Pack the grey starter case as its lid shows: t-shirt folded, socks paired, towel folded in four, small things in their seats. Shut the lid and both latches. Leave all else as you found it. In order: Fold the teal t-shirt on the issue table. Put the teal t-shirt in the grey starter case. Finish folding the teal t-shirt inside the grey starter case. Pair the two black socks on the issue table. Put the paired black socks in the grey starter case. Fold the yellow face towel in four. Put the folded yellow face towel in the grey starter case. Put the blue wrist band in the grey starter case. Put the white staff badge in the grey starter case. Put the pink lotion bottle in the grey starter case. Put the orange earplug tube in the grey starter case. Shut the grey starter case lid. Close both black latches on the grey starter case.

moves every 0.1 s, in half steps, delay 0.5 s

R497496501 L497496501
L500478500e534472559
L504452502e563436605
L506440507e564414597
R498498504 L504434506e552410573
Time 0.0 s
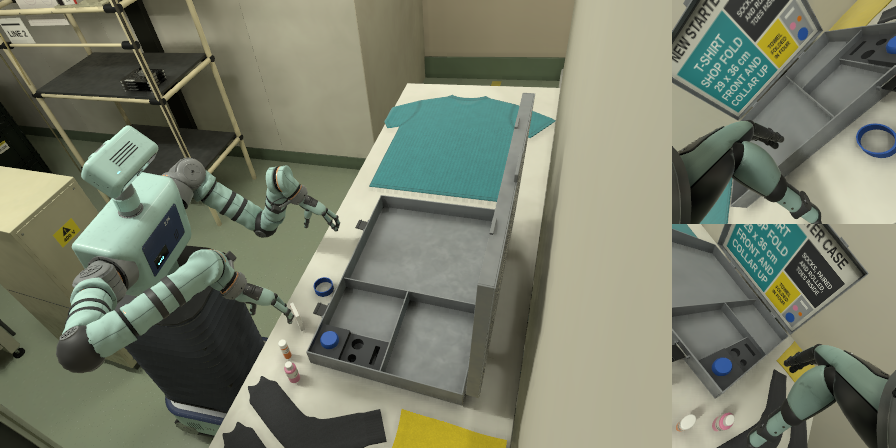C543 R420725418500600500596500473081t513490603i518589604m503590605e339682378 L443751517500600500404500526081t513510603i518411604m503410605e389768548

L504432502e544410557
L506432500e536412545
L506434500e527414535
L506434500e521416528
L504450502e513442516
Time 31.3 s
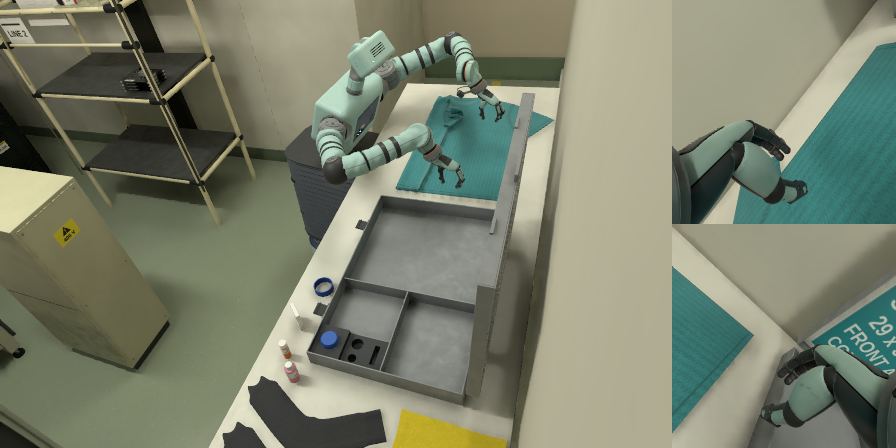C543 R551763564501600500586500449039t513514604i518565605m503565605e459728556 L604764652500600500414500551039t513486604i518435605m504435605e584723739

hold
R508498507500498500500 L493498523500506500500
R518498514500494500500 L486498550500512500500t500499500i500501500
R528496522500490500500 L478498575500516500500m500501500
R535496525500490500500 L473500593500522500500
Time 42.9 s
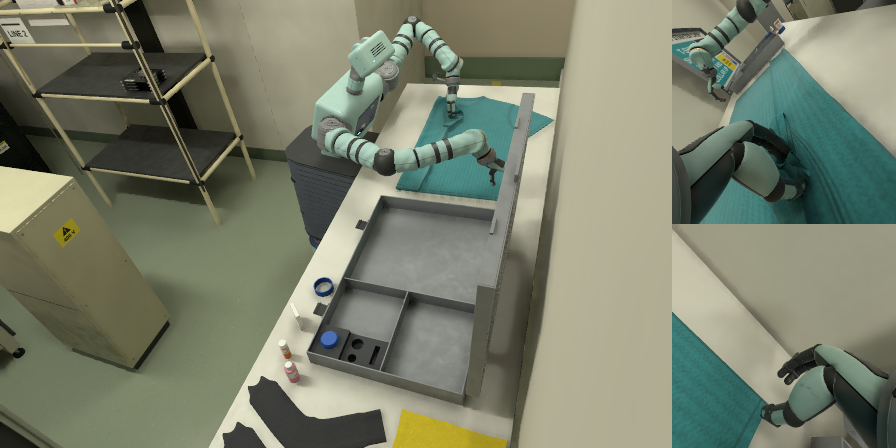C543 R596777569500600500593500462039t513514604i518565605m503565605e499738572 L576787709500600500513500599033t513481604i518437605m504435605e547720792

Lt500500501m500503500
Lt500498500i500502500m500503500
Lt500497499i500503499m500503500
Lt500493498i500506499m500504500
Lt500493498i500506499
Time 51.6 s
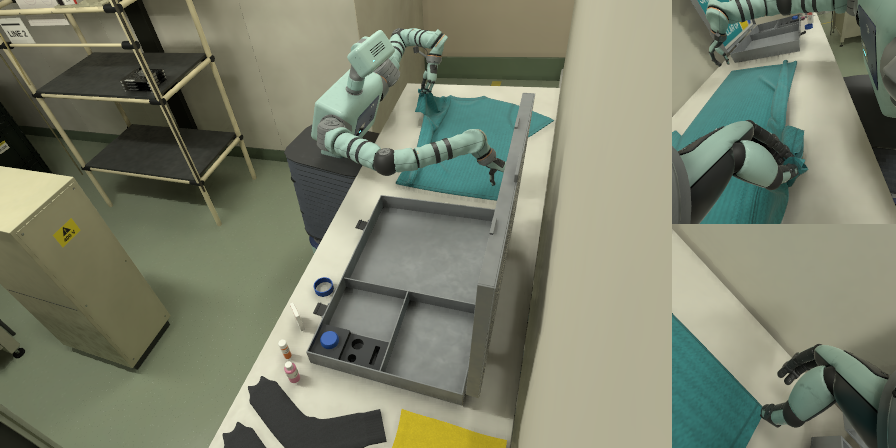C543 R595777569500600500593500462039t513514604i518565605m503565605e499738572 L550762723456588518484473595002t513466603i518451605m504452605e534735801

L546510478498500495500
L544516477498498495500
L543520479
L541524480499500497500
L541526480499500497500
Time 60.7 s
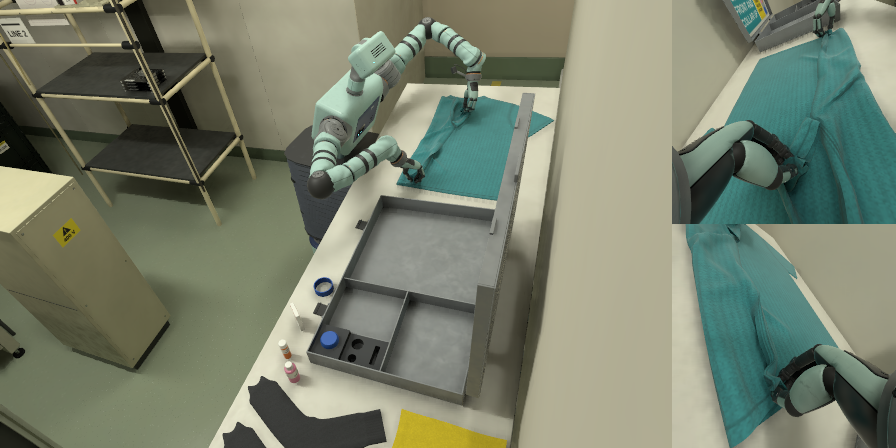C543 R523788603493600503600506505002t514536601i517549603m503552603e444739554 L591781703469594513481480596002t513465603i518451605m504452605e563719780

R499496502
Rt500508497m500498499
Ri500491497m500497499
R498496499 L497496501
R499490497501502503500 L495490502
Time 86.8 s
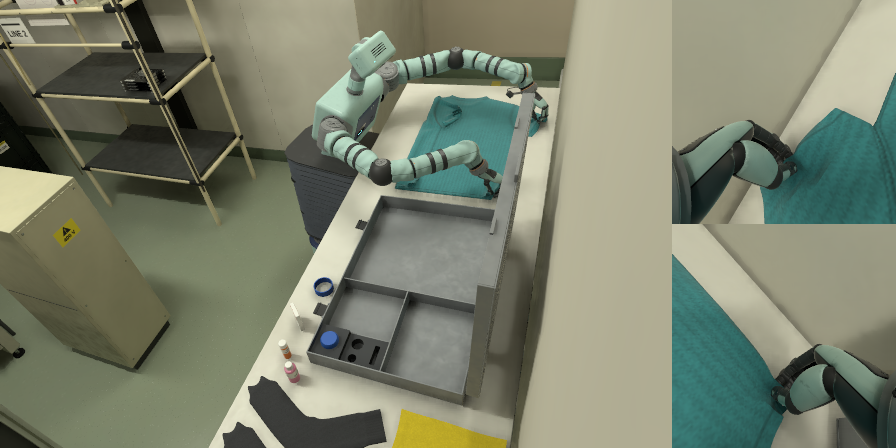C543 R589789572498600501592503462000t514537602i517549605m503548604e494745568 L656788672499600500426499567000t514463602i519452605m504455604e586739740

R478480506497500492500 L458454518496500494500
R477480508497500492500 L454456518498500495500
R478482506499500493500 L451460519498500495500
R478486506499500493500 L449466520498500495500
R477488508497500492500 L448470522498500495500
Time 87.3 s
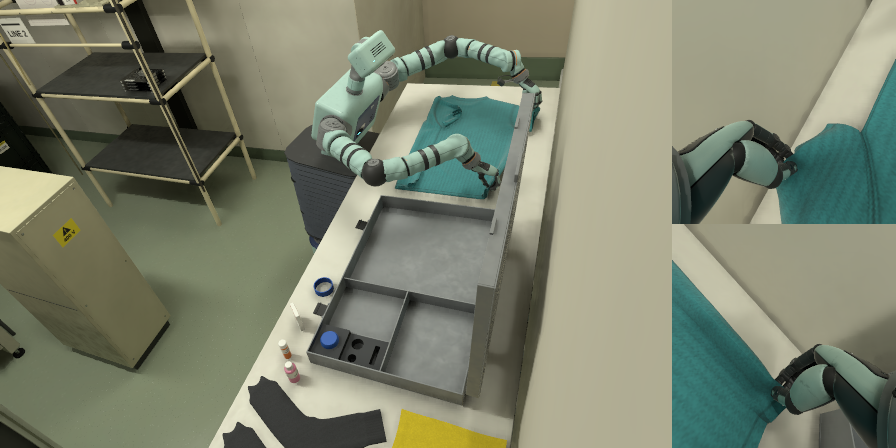C543 R586782573505600498592494462000t514537602i517549605m503548604e488741564 L650774675506600498426505567000t515463602i519452605m504455604e583730751

R477490508498500495500 L446472521498500495500
R479490509498500495500 L444476520496500494500
R479492509498500495500 L449480520498502495500
R482496508500500496500 L458484518500502496500
R488498504499500497500 L470490509499500497500
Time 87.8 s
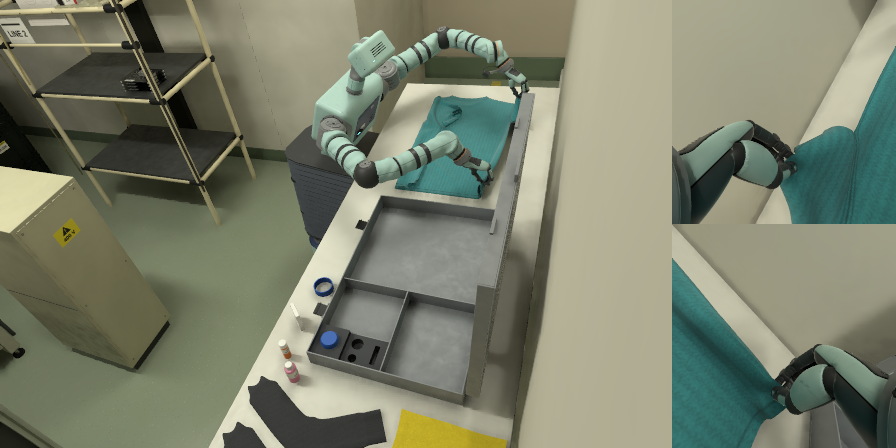C543 R580777575513599495591486462000t514537602i517549605m503548604e482740561 L637762680513599495427513567000t515463602i519452605m504455604e577725763

R493498501 L485494505
hold
hold
hold
hold
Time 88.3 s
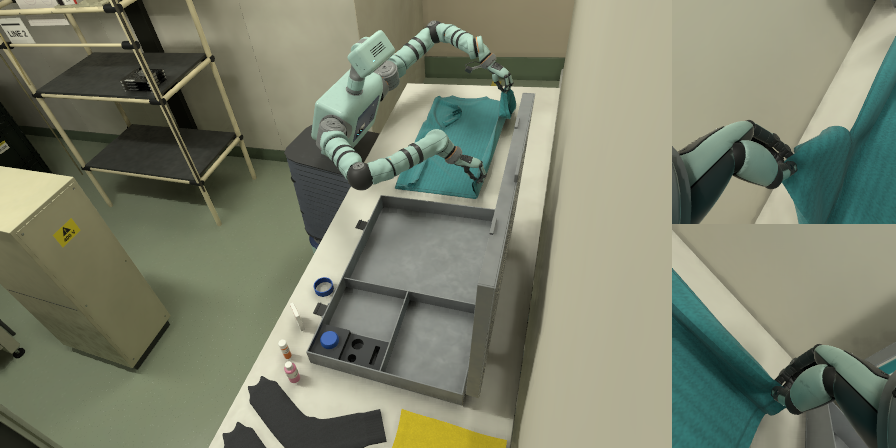C543 R576775577518598492591480463000t514537602i517550605m503548604e477739559 L625756686519598493428519567000t515463602i519452605m504455604e569722774

R498496495 L500496496 B499500501
R498498488 L503496488500502500500 B497500503
R497498486500502500500 L506496481 B494501505
R497496481500504500500 L508496475500502500500 B492501507
R497494475 L510496470500504500500 B491501509
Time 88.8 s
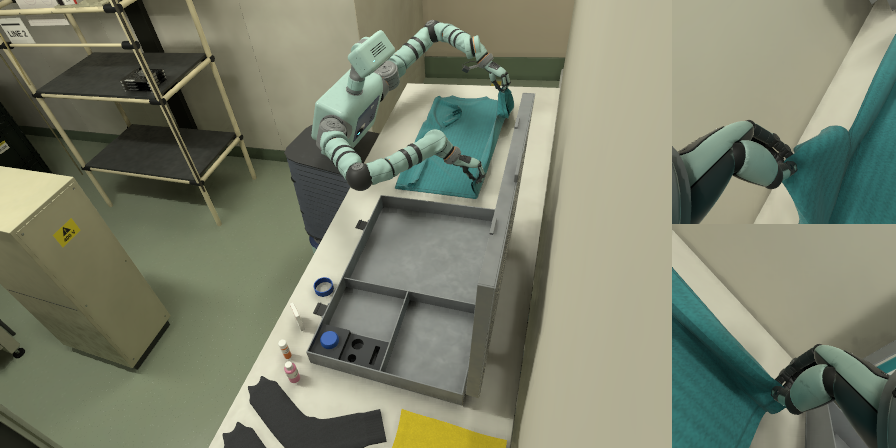C543 R575775577519598492590479463000t514537602i517550605m503548604e476739559 L622756687519598492428520566000t515463602i519452605m504455604e568721775

R498496467501504498500 L513496462498506499500 B489501510
R500498463501506498500 L516498455 B487501511
R498496462498506499500 L517498453501504498500e529500451 B486501513
R496496462498506499500 L518496451501506498500e529502449 B485502514
R497496460500506500500 L518494451498506499500 B485502514
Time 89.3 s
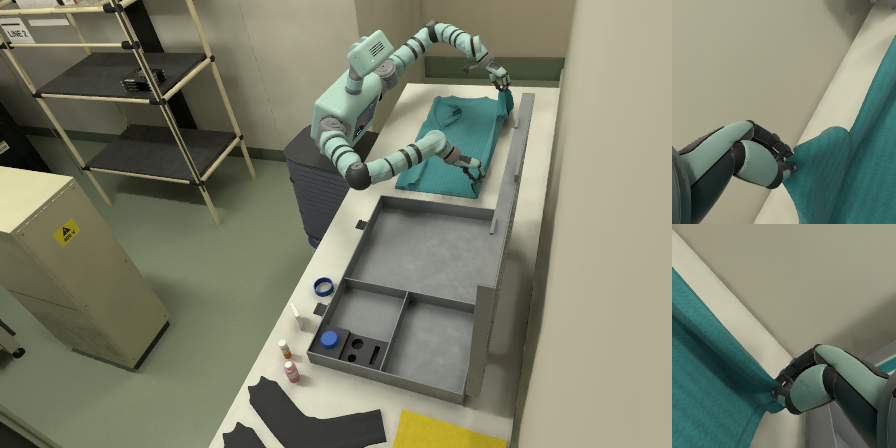C543 R575775577519598492591480463000t514537602i517550605m503548604e476739560 L623756686519598492428519566000t515463602i519452605m504455604e568722774

R499496459500506500500 L520496450498506499500 B485501514
R500496457498506499500 L521498448501506498500 B485501514
R498498458500506500500 L518498451501504498500 B485501514
R497496464500504500500 L515496457499504497500 B486501513
R498496469498504499500 L514494460499504497500 B488502511
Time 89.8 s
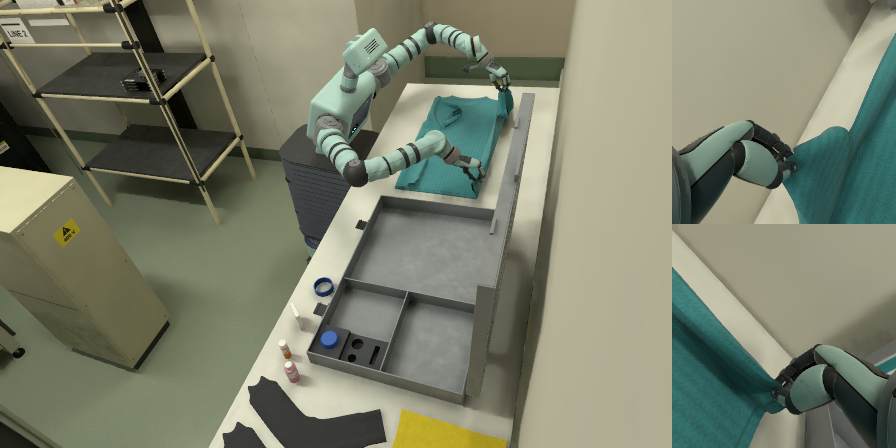C543 R575775577519598492590479463000t514537602i517550605m503548604e474740565 L623756686519598493428519567000t515463602i519452605m504455604e566723773

R499498471 L514496465498504499500 B489502510
R499498476500504500500 L512498470500504500500 B491501509
R498496480 L507498477 B493500507
R497496486 L505496483 B495500504
R499498493 L502498490498502499500 B497500502
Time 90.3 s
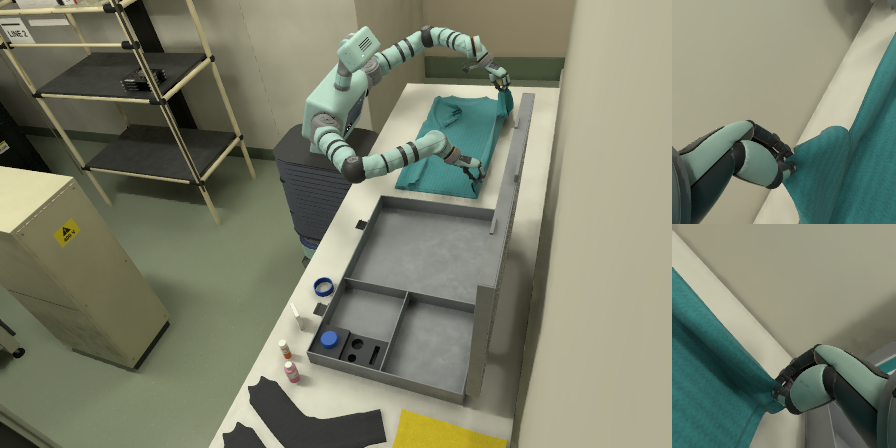C543 R575775577519598492591480463000t514537602i517550605m503548604e472740570 L622756687519598493428519567000t515463602i519452605m504455604e562725771

hold
hold
R497496501
hold
hold
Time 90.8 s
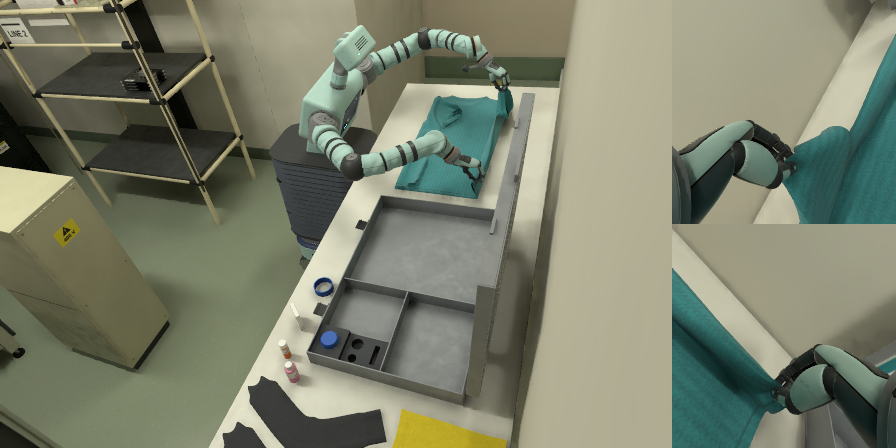C543 R575775577519598492591479463000t514537602i517550605m503548604e472740573 L622756687519598493428519566000t515463602i519452605m504455604e559726769

hold
hold
hold
hold
R492496503 L484498507499500497500
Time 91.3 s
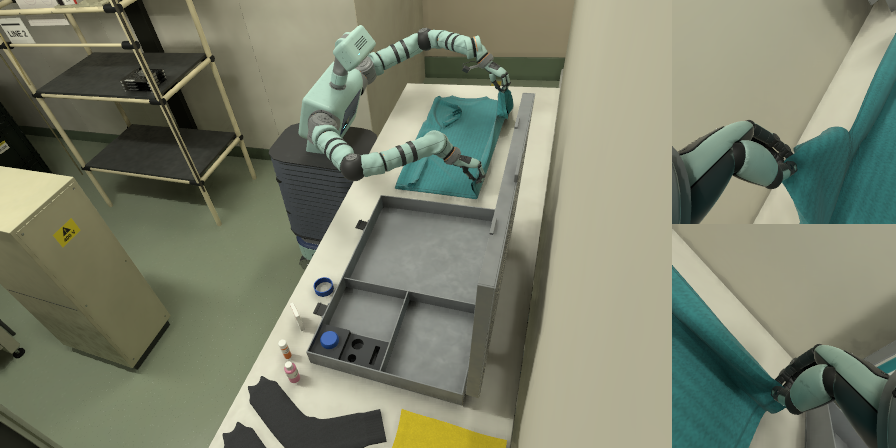C543 R575775577519598492591479463000t514537602i517550605m503548604e471740573 L622756686519598492428520567000t515463602i519452605m504455604e558726769

R487496505 L471500512498498495500
R484498508499500497500 L461502516495496491500
R481500510 L453506520494496489500
R479500509499500497500 L448510522496496488500
R479502509499500497500 L449514520496496490500
R481504510499500497500 L451516519495496491500
R482504508499500497500 L451518519495496491500
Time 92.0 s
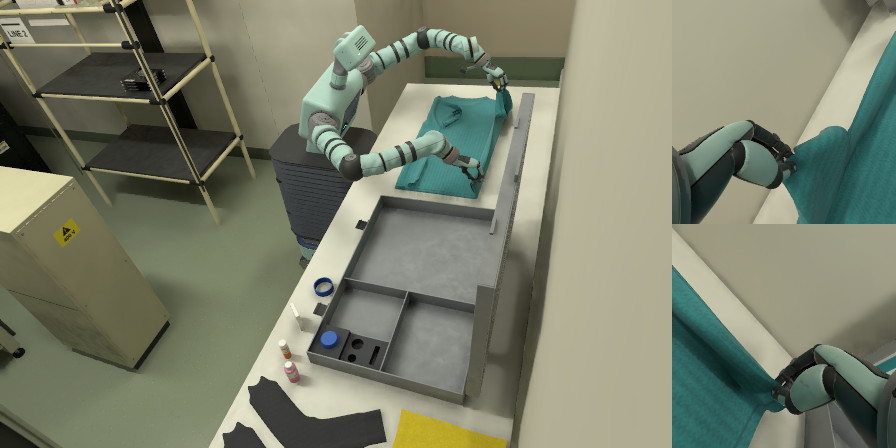C543 R573775577519598492591479463000t514537602i517550605m503548604e470739573 L620756688521597491428522566000t515463602i519452605m504455604e557726772

R482504508499500497500 L451520519494496489500
R481504510499500497500 L453522520493496491500
R482504508499500497500 L453524520495494491500
R483506506500500496500 L456526519495494491500
R484508507 L459530516494494493500
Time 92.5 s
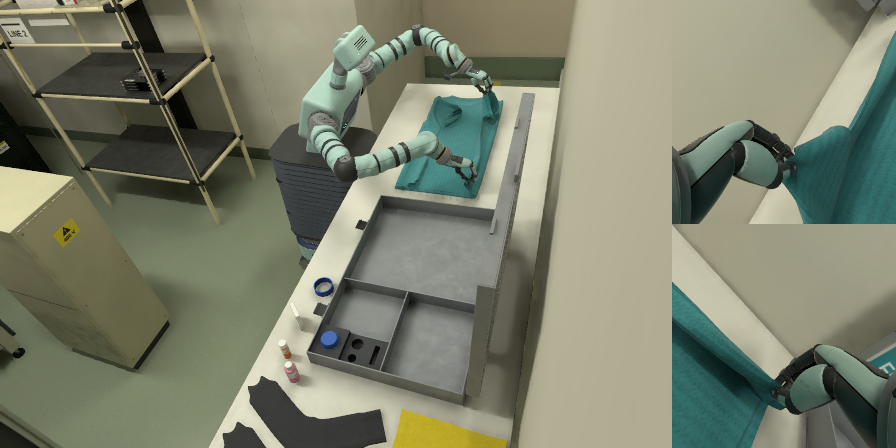C543 R569776580522597491590476463000t514537602i517550605m503548604e466740571 L607760693532594487428533561000t515462602i519452605m504455604e553727785

R484510507499500497500 L459534516494494493500
R487510505499500497500 L462536515494494493500
R487510505500500496500 L467536512494494493500e501518503
R490508504 L474528511495494496500
R492504503499500497500 L482518508497496497500
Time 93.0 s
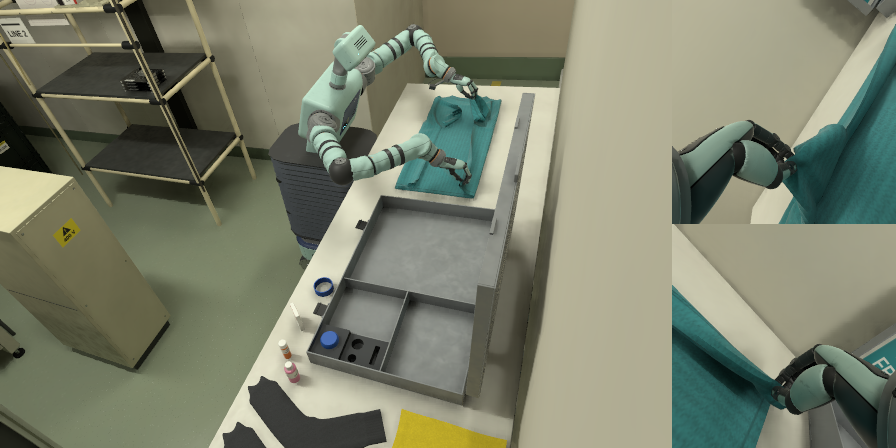C543 R564778581525596490589473464000t514537602i517550605m503548604e461740570 L595767698542589483429544555000t515462602i519452605m504455604e548730793

R496502500 L490508504
hold
hold
L498498499
R497496501
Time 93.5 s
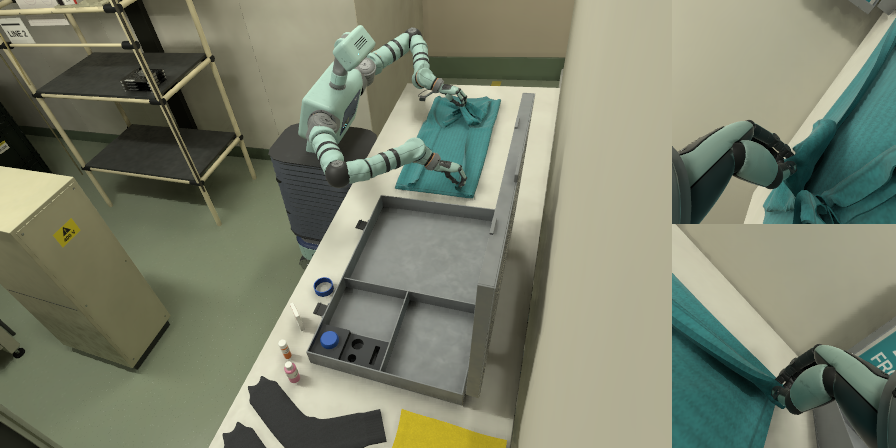C543 R561782583528595489588470464000t514537602i517550605m503548604e458742569 L586776702549585480429552548000t515462602i519452605m504455604e547735796

hold
hold
hold
hold
R497498503 L491498505501502503500
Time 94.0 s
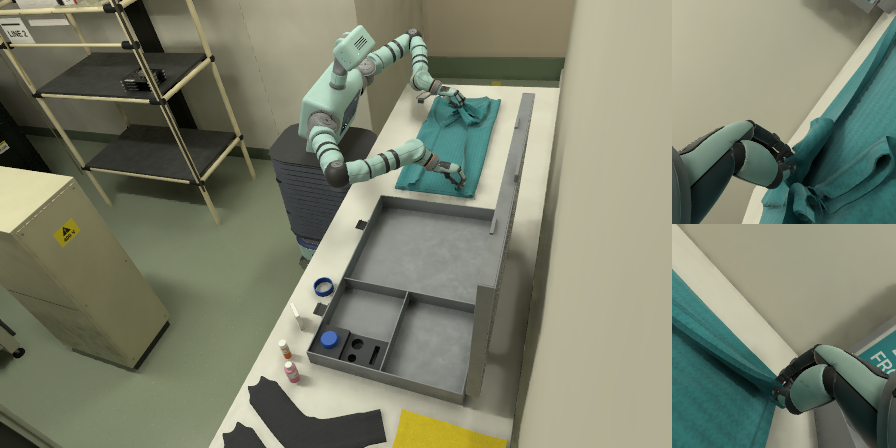C543 R561783583529595489588469464000t514537602i517550605m503548604e458742569 L585778702549585480429552548000t515462602i519452605m504455604e547736796

R494500504 L482500508503504503500
R490502503 L475502509505504504500
R490504504 L469504511506506507500
R490504504 L467506512506508507500
R490504504 L468506511508508507500e491512511
R492502503 L470506499507508505500e498566510
R492502503 L481502503503504503500e492614514
L495500513e485590516
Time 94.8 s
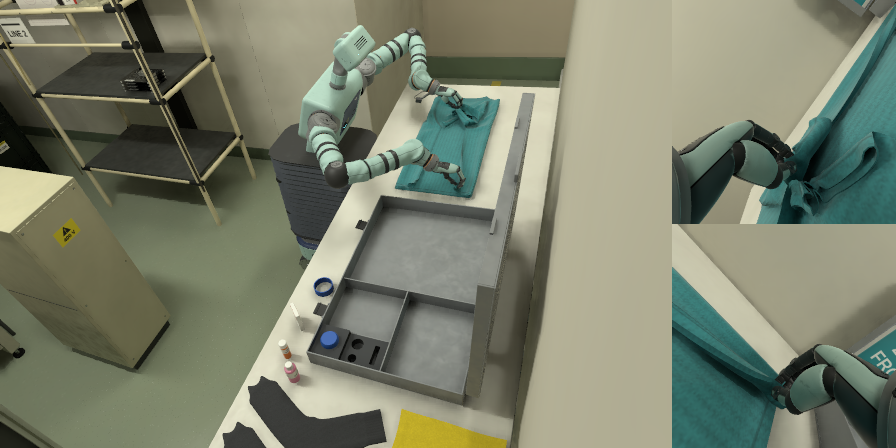C543 R560783583529595489588469464000t514537602i517550605m503548604e457742568 L582778703547586481429550550000t515462602i519452605m504455604e546735797

L499498513500498500500e491538507
L498496504500498500500
hold
hold
hold
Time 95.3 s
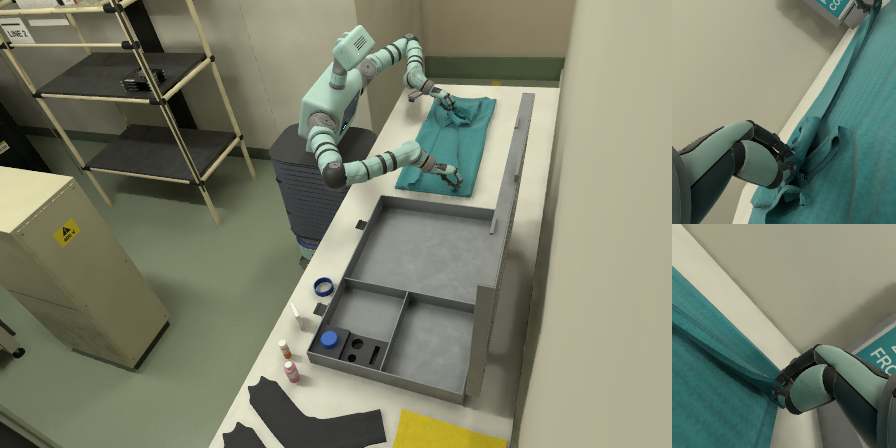C543 R558785584529595489588469464000t514537602i517550605m503548604e456742568 L574780705541589483430543558000t515462602i519452605m504455604e543747801

hold
hold
hold
hold
R497496501 L497496501
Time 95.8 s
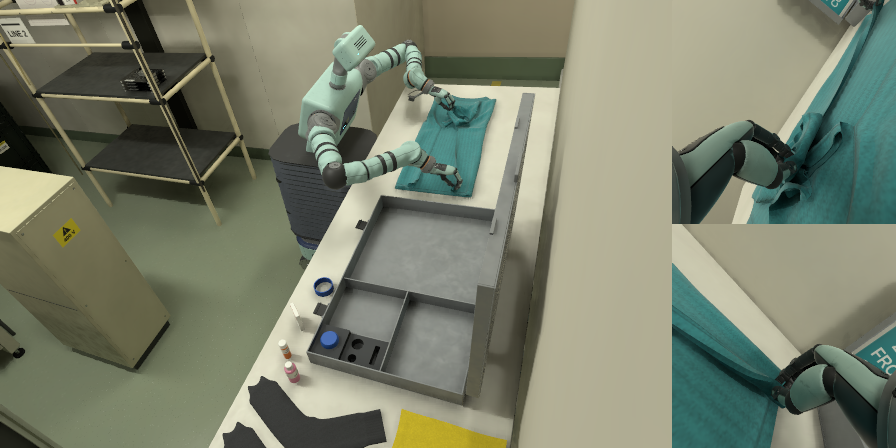C543 R558785584529595489588469464000t514537602i517550605m503548604e456742568 L574781706540590484429542557000t515462602i519452605m504455604e542751802

R497494503 L497494503t500489496i498512496m500502499e499516497
R495494502t501508497i500490496m501497499 L497492503501500503500t499499499i498506498m500498500e499520497
R495494502t499497501i501498499m500502501 L495494502t498507502i499499500m500495501e502518496
R495494502t499490502i501503500m500504501 L496494500t499512502i499495500m500492501e502516496
R495494502t499489503i501504501m500504501 L497494501t499510502i500496500m500495501e502512496
R495492502t499488502i500507501m500506501 L497492501501500503500t500510501i500494500m500493501e503504499
R495494502499500502500t500494501i500503500m500503500 L496492500t500504500i500498500m500497500
R496492500t500494500i500505500m500505500 L497490501501500503500t500505500i500495500m500494500
R496494500t500499500i500501500m500501500 L497492503501500503500t500502500i500498500m500498500
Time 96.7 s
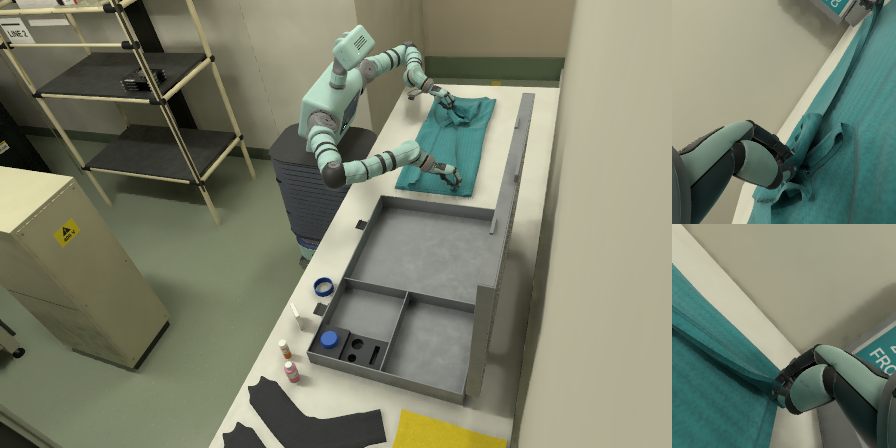C543 R557784584529595489588469464001t514536602i517550605m504549604e455742568 L574780707539591484429541557000t514464602i518452605m504453604e542753802

R495494502t500495500i500505500m500505500 L497492501501500503500t500505500i500494500m500495500
R495494502502500501500t500498500i500502500m500502500 L497490501501500503500t500503500i500497500m500498500
R497492503t500494500i500506500m500506500 L497490501501500503500t500506500i500494500m500494500
R497492503 L497492501501500503500
R497496501499500502500
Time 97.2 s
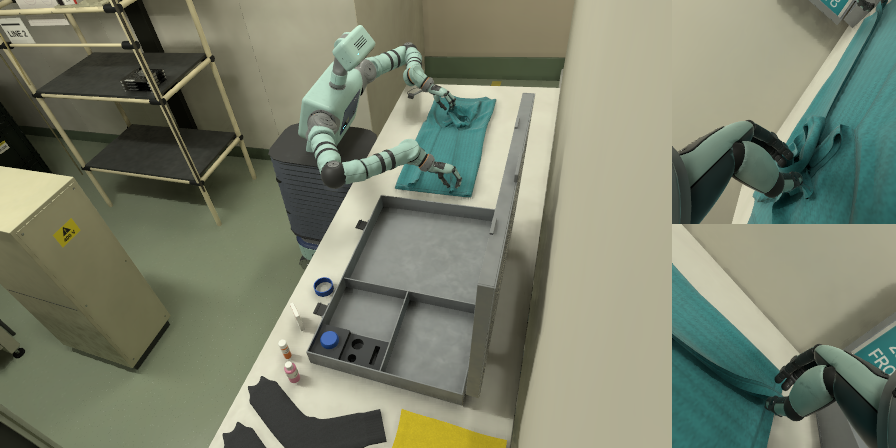C543 R556784585528595488588470464020t513523605i518556605m503556605e455741568 L573779707538591485428539557019t513477604i518445605m504445605e542754802

R497496501 L497496501m500499500
R497496501
hold
Rt500499500i500501500m500501500 Lt500501500i500499500m500499500
R497480503503500503500 L502478501502500505500
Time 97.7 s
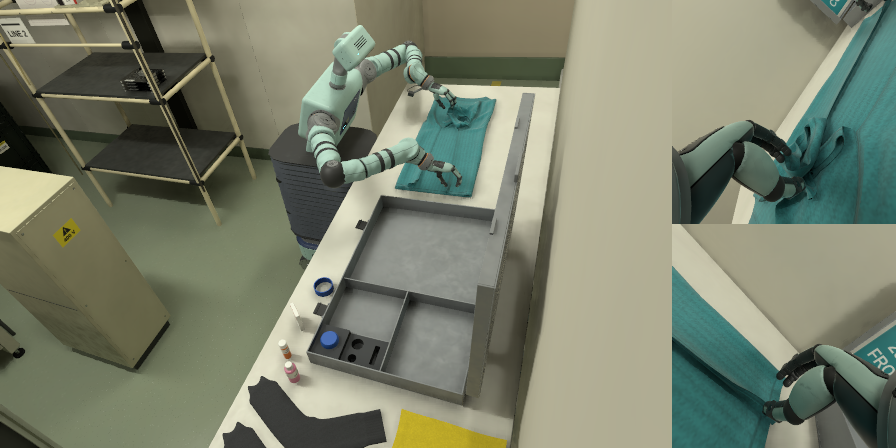C543 R556783585527596489588470464032t512517605i518562605m503562605e454740568 L573777707535593486427536558033t513483604i518438605m504438605e542752802

R494460504505500509500 L504456500504500510500t500502500i500498500m500499500
R488436508505500515500t500499500i500501500m500501500 L506434500506500517500i500499500m500499500
R485418516506500517500 L511416500508500523500
R482412523507500520500 L513410499508498523500
R482412529507498520500 L513414499506498522500
R482414538506496517500 L514420502507498520500
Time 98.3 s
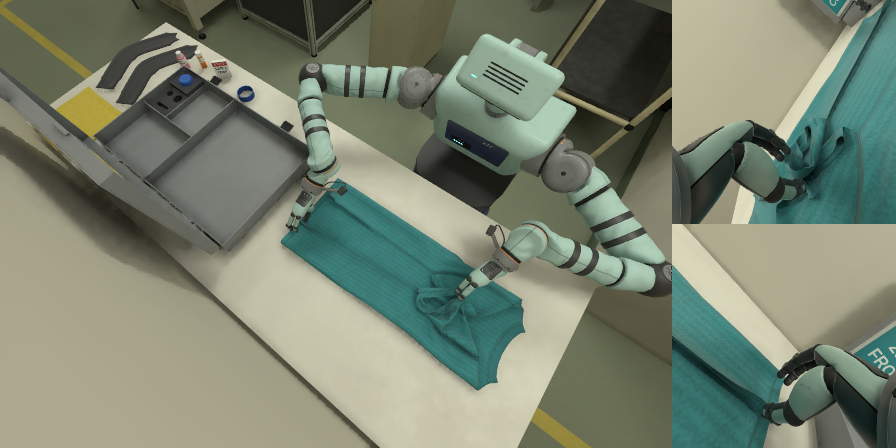C567 R464713342483596478440472425036t512515605i518564605m503564605e476671444 L575708290478593472577535554036t512485604i518436605m503436605e674683292

R548416505513496489500 L500426484517498488500
R554420503511496489500 L500432484515496489500
R560426500511494491500 L500438484513494489500
R564430500509494493500 L502444484511494491500
R566434498509494495500 L502450484509494493500
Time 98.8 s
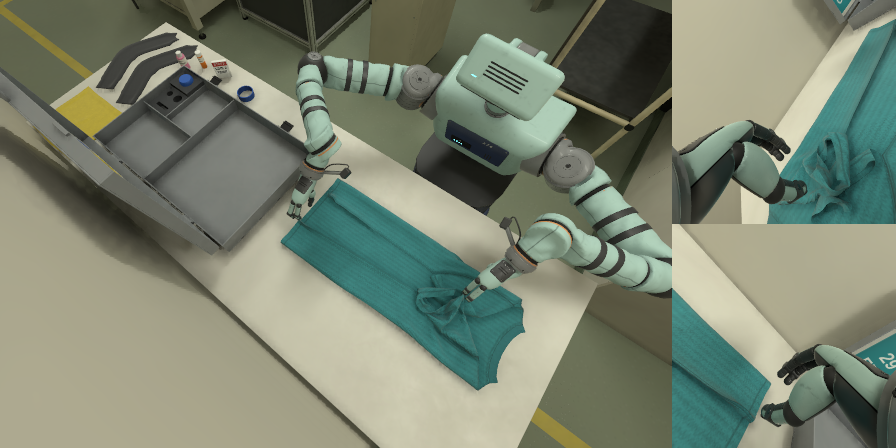C567 R470693345493599492438489422038t512514605i518565605m503565605e477661441 L574687287490599487579516559039t512486604i518435605m503435605e667669290

R556448499506494497500 L501462486507494495500
R542464500502496496500 L501476490504496496500
R522478500 L500486496
R508490501 L500494500500498500500
hold
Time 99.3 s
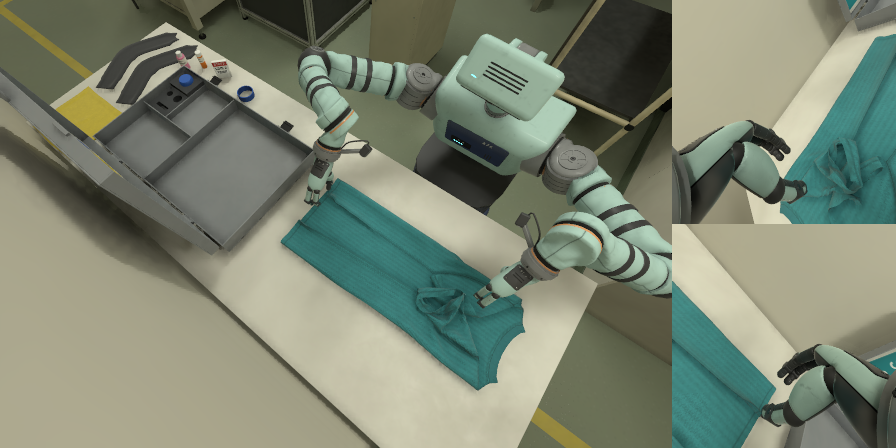C567 R485672345502600502442503419038t512514605i518565605m503565605e479650432 L574670283501600501578498563039t512486604i518435605m503435605e658659288

R500498502500498500500
hold
R502498502500500500500
L502496502
hold
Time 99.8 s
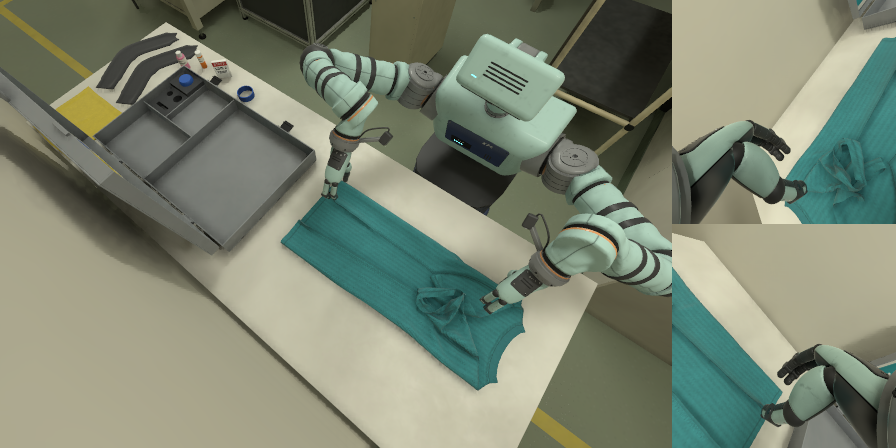C567 R495664345504600505444507417038t512514605i518565605m503565605e482645428 L574664280504600506575493566039t512486604i518435605m503435605e655656288

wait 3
L500506502498508500500
L496516502498516502500
L494526501498524504500
L492534501498530504500
L492536503498532504500e497548492
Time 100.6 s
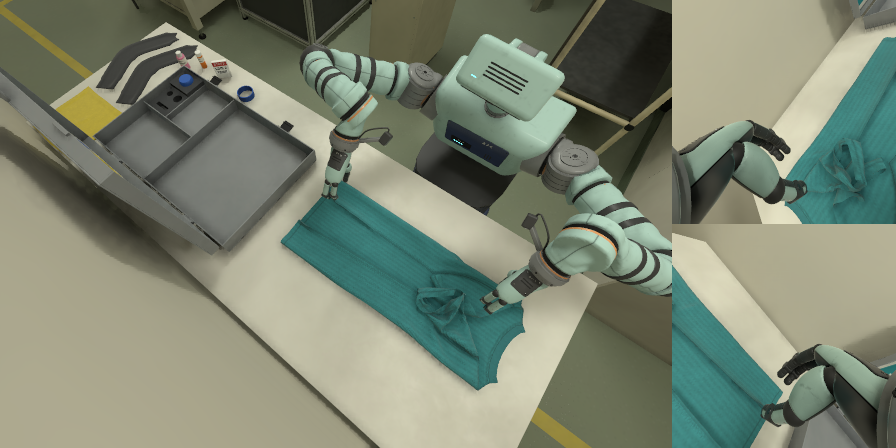C567 R495664345505600505445507417038t512514605i518565605m503565605e481645428 L574664280504600506575493566039t512486604i518435605m503435605e655656289

L492536503498532504500t500501500i500499500m500499500e493552491
L492536501498532502500e495546493
L492536501498532502500
L494536501498532504500
L494536501500532502500
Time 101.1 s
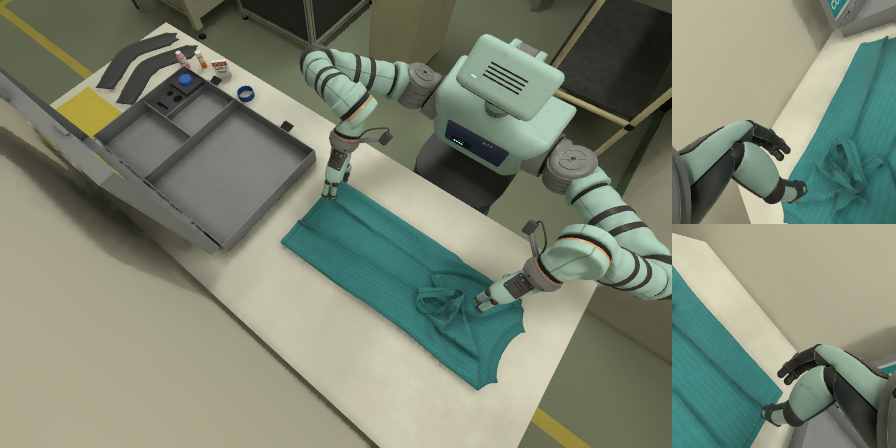C567 R495664345505600505445507417038t512514605i518565605m503565605e481645428 L573670280503600503586496552039t512486604i518435605m503435605e656662287

L494536503500532502500
L494538503498532502500
L496538502498532500500
L496536502500532500500
L496536502500532500500
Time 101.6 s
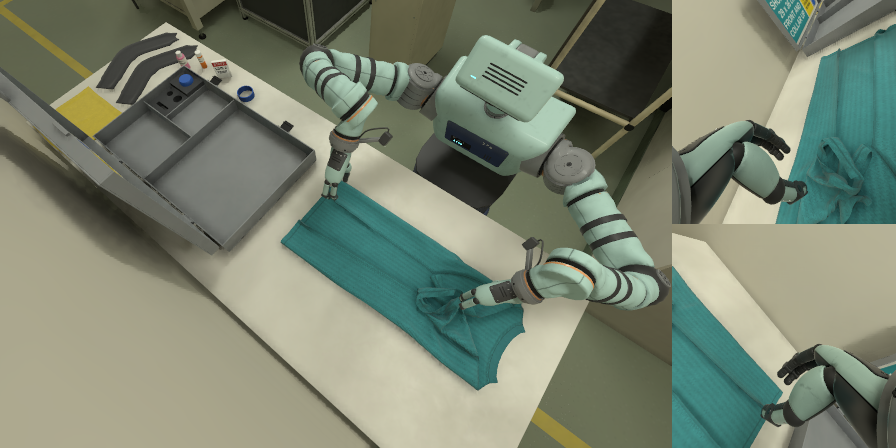C567 R495664345505600505445507417038t512514605i518565605m503565605e481645428 L570681280501600500597499523040t512487604i518434605m503434605e656674286

L496538502500532500500
L498538502500532500500
L498534504500532500500e478536504
L498526504500524500500
L500518502500516500500
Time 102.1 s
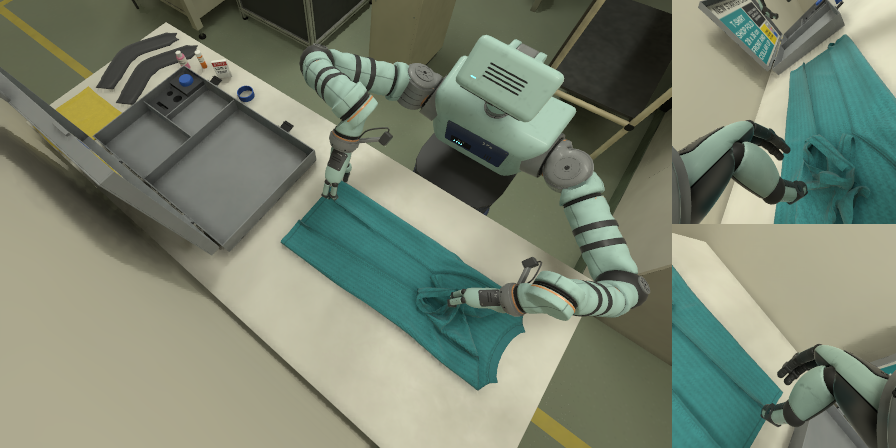C567 R495664345505600505445507417038t512514605i518565605m503565605e481645428 L568692280500600500600500491040t512487604i518434605m503434605e654684286

L502508502500508500500
L500500502
hold
hold
hold
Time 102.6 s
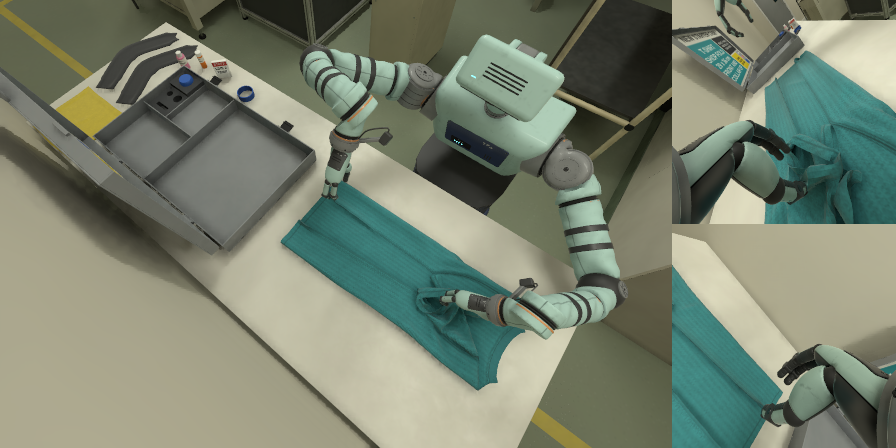C567 R495664345505600505445507417038t512514605i518565605m503565605e481645428 L567703280500600500593500463040t512487604i518434605m503434605e650692287

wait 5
Le508476497
Le523448494
L502496500498500500500e525436494
L502496502e522436498
R500496502 Le516438500
Le508442501
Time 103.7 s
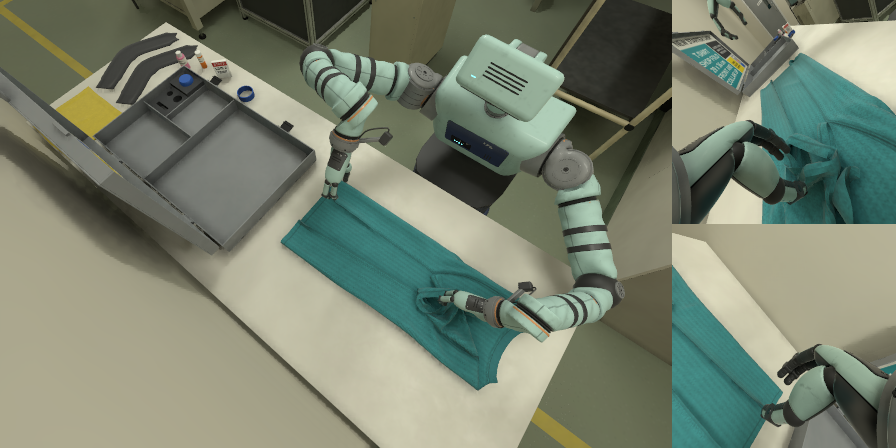C567 R495664345505600505445507417038t512514605i518565605m503565605e481645428 L567704280500600500592500460040t512487604i518434605m503434605e650693287

L502496500e504448502
Le502450504
Le500466504
hold
hold
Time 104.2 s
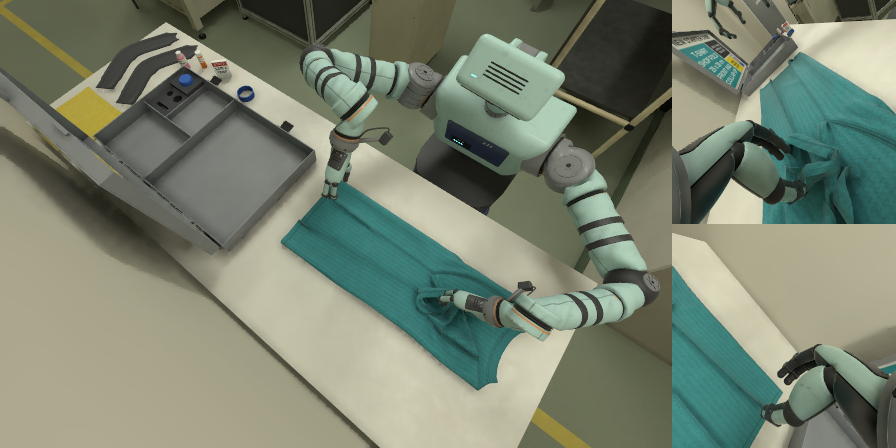C567 R495664345504600505445507417038t512514605i518565605m503565605e482645428 L567704280500600500591499460040t512487604i518434605m503434605e656676286

hold
hold
L502502502
L502508502
L502516500
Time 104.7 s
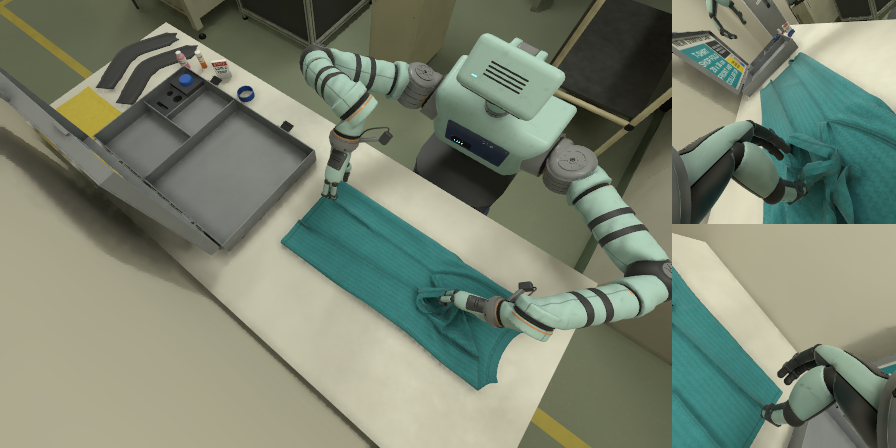C567 R495664345504600505445507417038t512514605i518565605m503565605e482645428 L567704280500600500591500460040t512487604i518434605m503434605e658665287

L502520500t500499500i500501500m500501500
L502520500
L504520500
L502516502
L502510502
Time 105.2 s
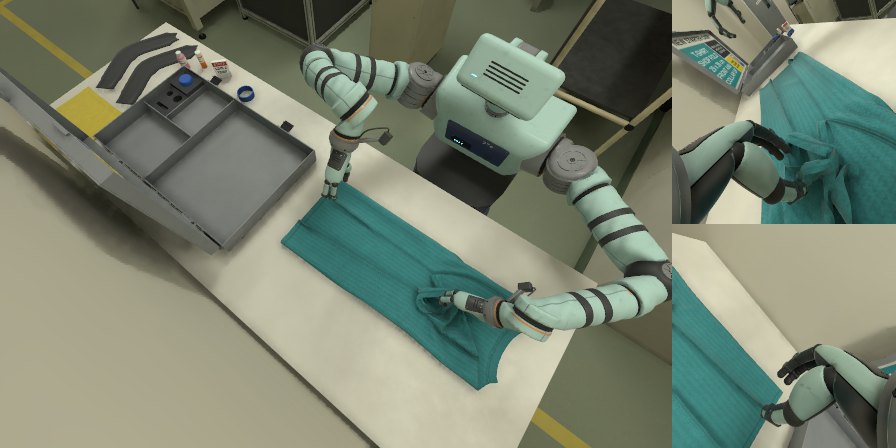C567 R495664345505600505445507417038t512514605i518565605m503565605e482645428 L567705280500600500591500460040t512487604i518434605m503434605e658666287

hold
hold
hold
Lt500499500i500501500m500501500
Lt501494500i500504500m500502500
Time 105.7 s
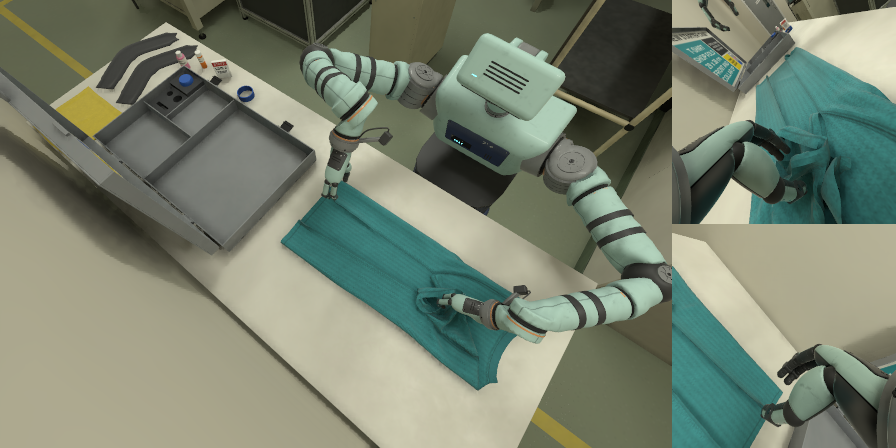C567 R495664345505600505445507417038t512514605i518565605m503565605e482645428 L568712280500600500591500460039t512486604i518435605m503435605e659669287

Lt500499500i500501500m500501500
L500498502t500494499i500504499m500503499
Lt500499500i500502500m500502500
Lt500498500m500501500
Lt500494500i500504500m500502500
Lt500499500i500501500m500501500
Lt500496499i500503499m500502499
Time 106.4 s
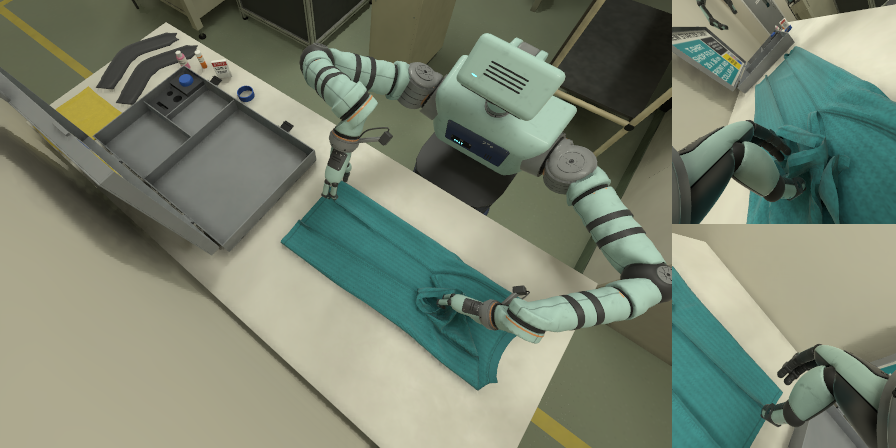C567 R494664345505600505445507417038t512514605i518565605m503565605e482645428 L568712280500600500591500460034t513483604i518438605m503436605e659669287

Lt500502500i500499500m500501500
Lt500497500i500502500
Lt501492499i500505499m500502500
Lt501488497i500508498m500503499
Lt500502501i500498501m500500501
Lt499501501i500499501m500501501
Lt500499500i500501500m500502500
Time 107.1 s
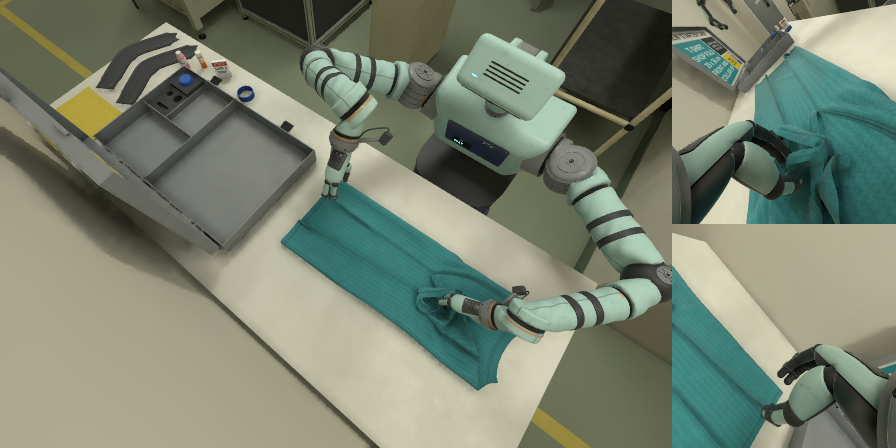C567 R495664345505600505445507417038t512514605i518565605m503565605e482645428 L568713280500600500591500460024t513478604i518442605m504440605e659669287

Lt501491498i500507499m500504499
Li500506499m500504499
Lt500492498i500506499m500504499
Lt500494498i500505499m500504499
Lt500495498
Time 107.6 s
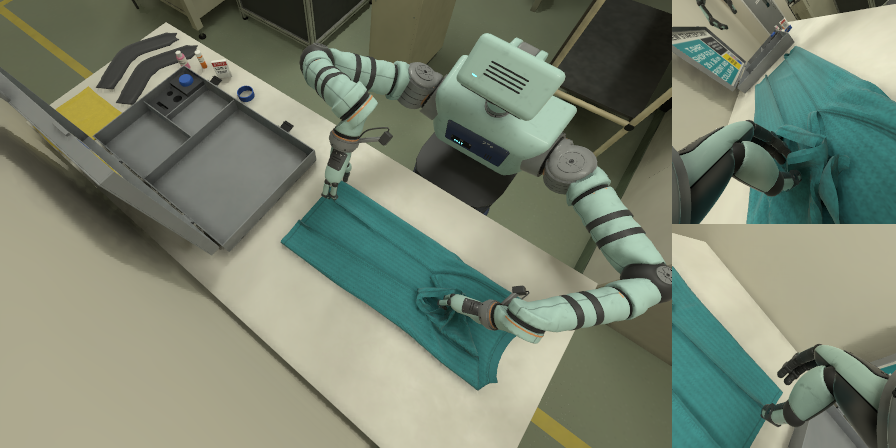C567 R495664345505600505445507417038t512514605i518565605m503565605e482645428 L568713280500600500591500460018t513473604i518445605m504442605e659669287

Li499504499m500503500
Lt500495499
Li500505498
L502498502t500494498i500505498m500502499
Lt501493498i500506498m500503499
hold
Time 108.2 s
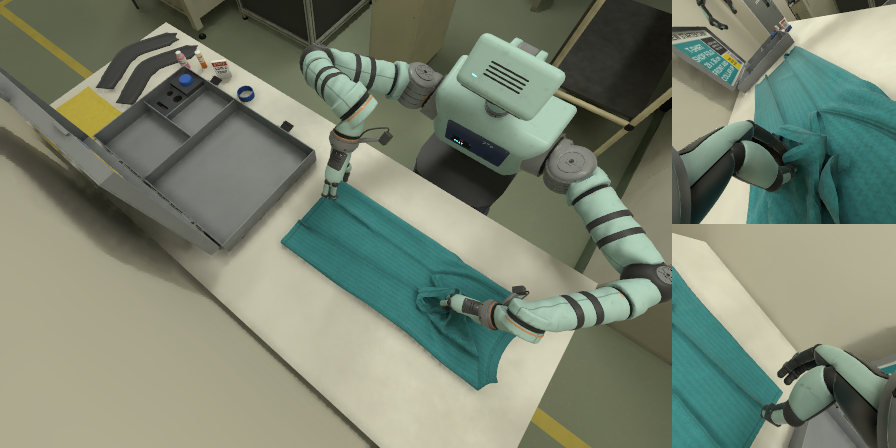C567 R495664345505600505445507417038t512514605i518565605m503565605e482645428 L568713280500600500591500460002t514465602i518452604m504448604e659669287

hold
L506492505498500502500
L511486509496500504500i499507498
L517482514493500505500t500493497m500503499
L523482516491500507500
L524488518491500507500
L526496521493500505500t501492497
L524500520493500505500
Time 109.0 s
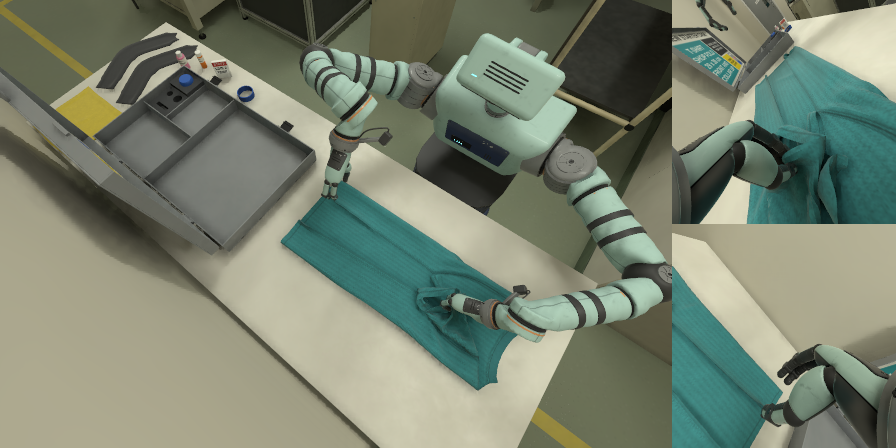C567 R494664345505600505445507417038t512514605i518565605m503565605e482645428 L568712280499600499591500460001t514464603i518452604m503450604e660669287

L524502520493500505500
L524504522496500504500
L522506522496500504500
L517506516496500504500
L511504511i500507497
